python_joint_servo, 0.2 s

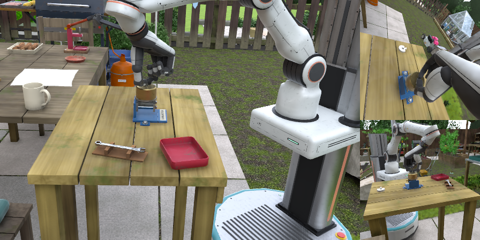R joints 9 39 63 -75 142 92, 599 -172 107, 0 0 -100, -93 -37 0, 0, tips 24 51 155, 26 79 157, 9 62 105, -14 57 94, -30 56 85. Torso joints 421. Base. Camera 1139 784 477, -53 -75 -40, -83 55 6
arm.servo_j([0.155, 0.673, 1.101, -1.305, 2.481, 1.608])
arm.gripper.move(0.000)
arm.move_thumb(0.024, 0.051, 0.155)
arm.move_index(0.026, 0.079, 0.157)
arm.move_middle(0.009, 0.062, 0.105)
arm.move_ring(-0.014, 0.057, 0.094)
arm.move_little(-0.030, 0.056, 0.085)
torso.move(0.421)
base.move(0.000, 0.000, 0.000)

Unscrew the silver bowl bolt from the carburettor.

arm.servo_j([0.155, 0.673, 1.100, -1.306, 2.482, 1.607])
arm.move_thumb(0.026, 0.057, 0.152)
arm.move_index(0.027, 0.073, 0.153)
arm.move_middle(0.009, 0.061, 0.100)
arm.move_ring(-0.014, 0.057, 0.090)
arm.move_little(-0.029, 0.056, 0.081)
